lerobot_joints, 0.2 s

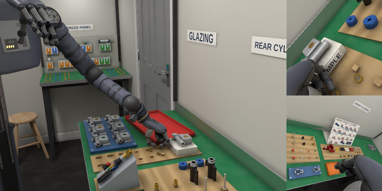R joints 98 59 -66 126 78 -97 63, 460 -217 511, 0 0 -100, 100 0 0, 96, tips 15 -12 123, 21 106 124, 4 106 125, -13 107 122, -28 104 102. L joints 24 27 -42 73 3 -54 60, 585 265 7, 2 1 -100, -94 -34 -2, 5, tips 18 -32 106, 18 -59 108, 6 -44 72, -10 -40 63, -21 -39 57. Torso joints 875. Base. Camera 1046 -774 566, -43 86 -27, 90 44 -3
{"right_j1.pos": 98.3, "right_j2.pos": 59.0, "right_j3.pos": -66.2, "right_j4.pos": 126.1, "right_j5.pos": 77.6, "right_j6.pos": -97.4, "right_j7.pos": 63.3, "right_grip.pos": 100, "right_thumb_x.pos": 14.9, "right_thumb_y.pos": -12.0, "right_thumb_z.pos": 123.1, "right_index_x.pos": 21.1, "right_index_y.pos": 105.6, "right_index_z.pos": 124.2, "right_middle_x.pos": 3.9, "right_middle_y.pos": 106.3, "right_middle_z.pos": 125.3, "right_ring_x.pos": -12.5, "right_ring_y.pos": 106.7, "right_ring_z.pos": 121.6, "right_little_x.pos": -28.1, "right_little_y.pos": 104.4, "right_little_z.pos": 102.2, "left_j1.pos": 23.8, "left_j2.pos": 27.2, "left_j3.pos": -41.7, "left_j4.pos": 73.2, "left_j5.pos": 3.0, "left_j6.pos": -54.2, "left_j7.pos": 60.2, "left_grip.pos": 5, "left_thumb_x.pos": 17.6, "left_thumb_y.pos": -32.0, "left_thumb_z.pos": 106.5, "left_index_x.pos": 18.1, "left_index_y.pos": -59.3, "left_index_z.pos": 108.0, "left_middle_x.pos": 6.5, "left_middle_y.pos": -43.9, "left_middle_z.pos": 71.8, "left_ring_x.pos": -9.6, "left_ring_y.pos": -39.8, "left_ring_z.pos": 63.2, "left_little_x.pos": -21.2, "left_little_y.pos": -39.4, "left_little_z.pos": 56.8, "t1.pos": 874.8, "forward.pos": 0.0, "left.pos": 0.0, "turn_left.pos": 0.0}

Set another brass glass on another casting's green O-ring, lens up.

{"right_j1.pos": 98.3, "right_j2.pos": 58.9, "right_j3.pos": -66.2, "right_j4.pos": 126.1, "right_j5.pos": 77.6, "right_j6.pos": -97.4, "right_j7.pos": 63.3, "right_grip.pos": 100, "right_thumb_x.pos": 14.9, "right_thumb_y.pos": -12.0, "right_thumb_z.pos": 123.1, "right_index_x.pos": 21.1, "right_index_y.pos": 105.6, "right_index_z.pos": 124.2, "right_middle_x.pos": 3.9, "right_middle_y.pos": 106.3, "right_middle_z.pos": 125.3, "right_ring_x.pos": -12.6, "right_ring_y.pos": 106.7, "right_ring_z.pos": 121.6, "right_little_x.pos": -28.2, "right_little_y.pos": 104.3, "right_little_z.pos": 102.2, "left_j1.pos": 24.0, "left_j2.pos": 27.6, "left_j3.pos": -41.7, "left_j4.pos": 73.5, "left_j5.pos": 4.2, "left_j6.pos": -54.0, "left_j7.pos": 59.4, "left_grip.pos": 0, "left_thumb_x.pos": 18.4, "left_thumb_y.pos": -35.6, "left_thumb_z.pos": 104.5, "left_index_x.pos": 19.2, "left_index_y.pos": -54.0, "left_index_z.pos": 105.9, "left_middle_x.pos": 6.5, "left_middle_y.pos": -43.9, "left_middle_z.pos": 68.8, "left_ring_x.pos": -9.6, "left_ring_y.pos": -39.8, "left_ring_z.pos": 60.2, "left_little_x.pos": -21.2, "left_little_y.pos": -39.4, "left_little_z.pos": 54.7, "t1.pos": 874.8, "forward.pos": 0.0, "left.pos": 0.0, "turn_left.pos": 0.0}
